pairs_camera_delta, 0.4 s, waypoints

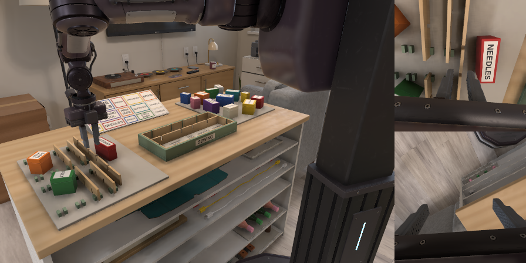R 552 -185 1132, 1 91 41, -95 13 -28, 110. L -335 34 852, 0 91 41, 73 -28 62, 22. Base. Camera 467, 0 -91 -41

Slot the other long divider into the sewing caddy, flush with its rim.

R: position x=+0 y=+0 z=+0 rotation rx=+0.0 ry=+0.0 rz=+0.1 | L: position x=+2 y=+35 z=+18 | base forward=+0 left=+0 turn_left=+0.0
